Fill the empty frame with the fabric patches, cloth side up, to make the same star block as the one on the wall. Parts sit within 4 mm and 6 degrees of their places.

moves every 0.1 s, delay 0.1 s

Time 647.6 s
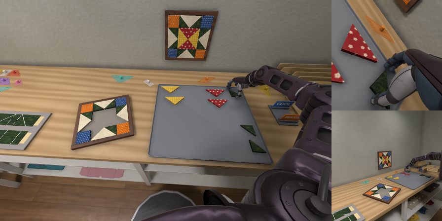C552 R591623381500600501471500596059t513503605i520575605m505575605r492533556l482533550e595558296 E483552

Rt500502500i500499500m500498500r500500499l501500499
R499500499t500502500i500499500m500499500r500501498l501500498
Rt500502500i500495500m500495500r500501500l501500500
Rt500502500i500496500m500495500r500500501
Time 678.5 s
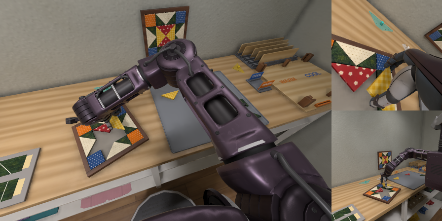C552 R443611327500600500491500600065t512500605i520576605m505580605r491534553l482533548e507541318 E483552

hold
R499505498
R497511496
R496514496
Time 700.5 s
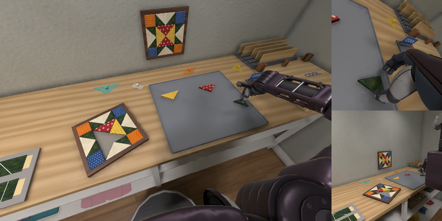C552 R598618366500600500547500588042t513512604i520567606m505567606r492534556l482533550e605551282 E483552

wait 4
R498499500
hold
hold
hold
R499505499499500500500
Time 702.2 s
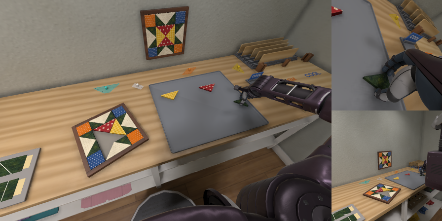C552 R598623366500600500547500589034t513516604i520563606m505563606r492534556l482533550e604552284 E483552

Rt500504500
Rt500501500i500498500m500499500
R499497500t500503499i500498499m500498499r500500498l501500499
R499488499l501500498
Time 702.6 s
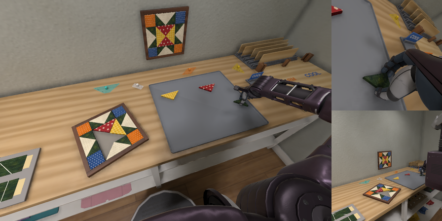C552 R598623366500600500547500589030t513517605i520560606m505561606r492534556l482533550e604552284 E483552

R499480499t500505499i500497499m500497499r500500497
R499483499l500500498
Rr500500498l500500498
hold
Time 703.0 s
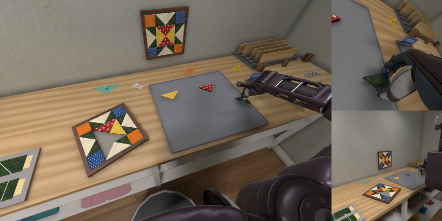C552 R598618366500600500547500589029t512518604i520559605m505560605r492534553l482533548e604552283 E483552

Rt501505500i499498500r500501498
hold
R496494499500499500500
R490484499500497500500
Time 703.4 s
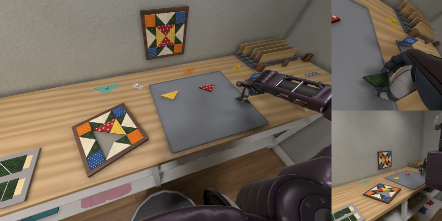C552 R598618365500600500546500589029t513518605i520559605m505560605r492535551l482533547e604551283 E483552

R479478497500494500500
R467479495500490500500
R456484494500487500500
R449489492500484500500
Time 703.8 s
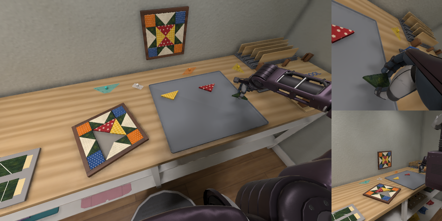C552 R588610364500600500537500593029t513518605i520559605m505560605r492535551l482533547e605551281 E483552

R444494491500483500500
R444498489499483500500
R444499488499483500500
R444500487500483501500e492497515
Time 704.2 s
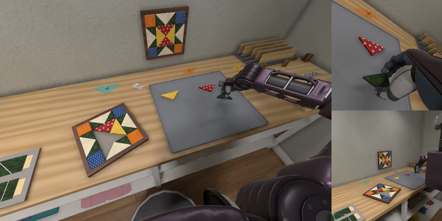C552 R566608360501600500514500599029t513518605i520559605m505560605r492535551l482533547e604550284 E483552

R443500486500482501500e491496517
R445500485500483500500e490497518
R445499483500483500500e487498519
R446499482500483501500
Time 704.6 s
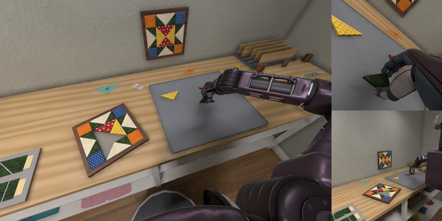C552 R543608355501600500490500599029t513518605i520559605m505560605r492535551l482533547e600550291 E483552

R446500481500483501500
R446500480500483500500t499505499
R446500479499483500500
R447499479500483500500
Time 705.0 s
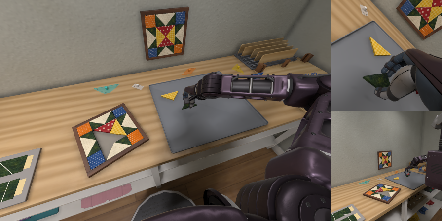C552 R522608347501600500466500594029t513518605i520559605m505560605r492535551l482533547e593550300 E483552

R447500478500483500500
R447500476500482500500
R448499475500482501500
R449499474500483501500
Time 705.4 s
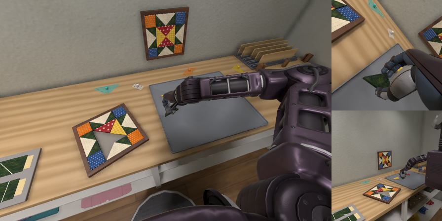C552 R500608338501600500444500583029t512518605i520559605m505560605r492535551l482533547e581551310 E483552

R450500473500483500500
R449500472500482500500
R450500471500482500500
R451499470499483501500
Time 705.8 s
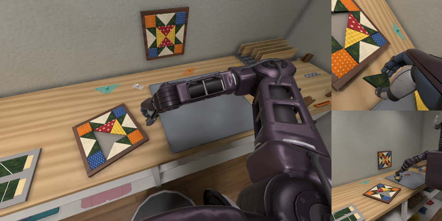C552 R480608327501600500426500567029t512518605i520559605m505560605r492535551l482533547e566552319 E483552

R451499469500482501500
R452500469500482500500
R453502467500482500500
R453504466500482500500
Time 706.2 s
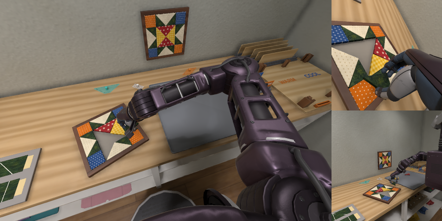C552 R460609314501600500411501546029t512518605i520559605m505560605r492535551l482533547e548554324 E483552

R456508468500483501500
R461512470500484501500e453481499
R469516476500487500500
R478518483500491500500t501505499
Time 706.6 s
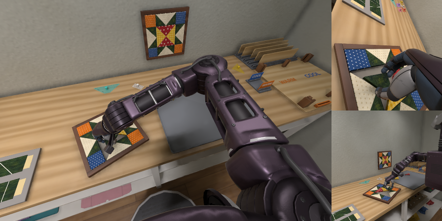C552 R444612302500600500403500524029t512518605i520559605m505560605r492535551l482533547e528553324 E483552

R488516489500495500500
R496509495
R499502498500499501500
hold
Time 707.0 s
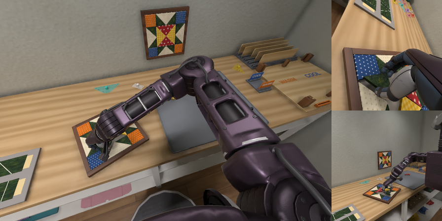C552 R439617298501600500402501518029t513518604i520559605m505560605r492535551l482533547e520553323 E483552

R500499500500500500500
hold
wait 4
R500500498
hold
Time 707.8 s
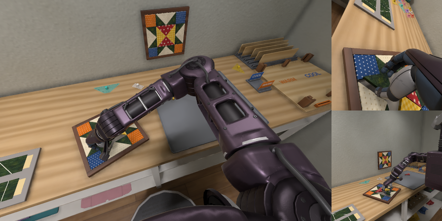C552 R439617299500600500402500517029t513518604i520559605m505560605r492535551l482533547e521553323 E483552

hold
hold
R500506500500499500500
R500511501500498500500
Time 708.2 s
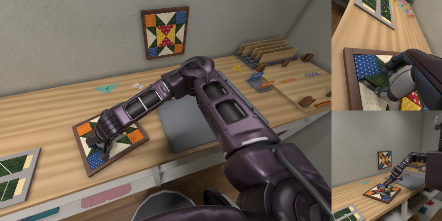C552 R439617298500600500401500517029t513518604i520559605m505560605r492535551l482533547e521554323 E483552

R499512501
R499508500
R500504498
R501501496t501503500m500498500
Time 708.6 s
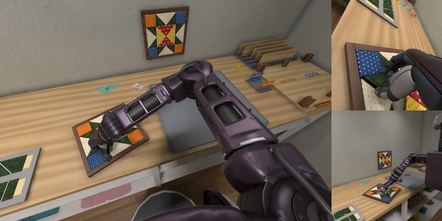C552 R439621299500600500401500516029t513518604i520559605m505560605r492535551l482533547e521556323 E483552

Rt500501500i500499500m500499500
R500500498t500499500i500501500m500501500
R499500499500500500500t500497500i500504500m500503500
Rt500497500m500504500
